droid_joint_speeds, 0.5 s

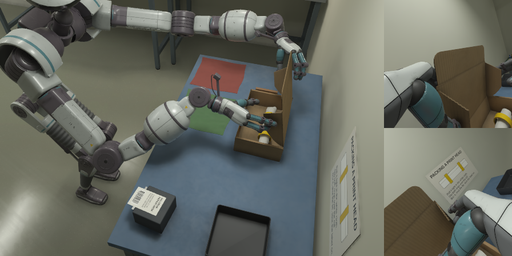R joints 77 16 -33 93 -9 -62 120, 996 -76 1055, 79 53 -30, 56 -83 2, 107, tips 21 -11 152, 30 127 154, 4 105 155. L joints 108 24 -47 37 113 -57 -46, 1066 165 1071, 20 -60 -77, -66 51 -56, 75, tips 22 -10 154, 29 -106 155, 6 -106 154. Torso joints 385. Base. Camera 997 -1006 1939, -20 65 -74, 96 29 0

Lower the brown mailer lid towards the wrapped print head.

[-0.04, 0.01, 0.00, 0.05, -0.02, -0.01, 0.01, 0.12, 0.000, 0.000, 0.000, 0.000, 0.000, 0.000, 0.009, 0.000, -0.002, 0.02, -0.02, -0.02, -0.04, -0.01, -0.15, -0.13, 0.47, 0.000, -0.017, 0.000, 0.000, 0.013, 0.000, 0.000, 0.008, 0.000, -0.001, 0.000, 0.000, 0.000]
